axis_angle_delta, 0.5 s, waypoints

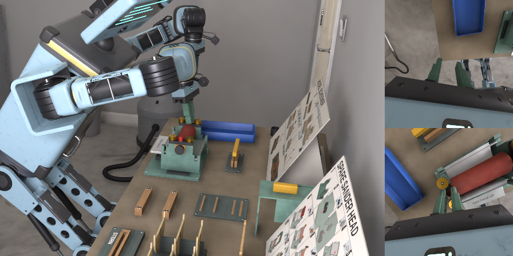R 433 21 126, 21 -4 -98, -26 -97 -1, 12. L 389 284 211, 0 0 -100, -30 -95 0, 32. Base. Camera 691 -1559 752, -14 91 -38, 98 17 4

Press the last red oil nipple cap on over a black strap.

right position: -0.2 0.2 -0.3; rotation: -0.58 0.80 -0.13 0.5; gripper: 0.0
left position: 0.0 0.0 0.0
base: 0.0 0.0 0.0
